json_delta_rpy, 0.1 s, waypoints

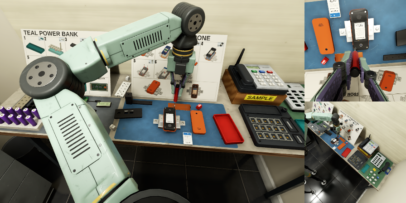R 676 -61 948, 0 -1 -100, 12 99 -1, 12. Base. Head 4 45. Camera 237 6 1319, 70 5 -71, 6 -100 0

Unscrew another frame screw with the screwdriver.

{"arm": {"position": {"x": 0.2, "y": 1.0, "z": 1.0}, "rotation": {"roll": 0.5, "pitch": 0.2, "yaw": -30.0}, "grip": 0.00}, "base": {"forward": 0.8, "left": 0.1, "turn_left": 0.0}, "head": {"pan": -0.1, "tilt": 0.0}}
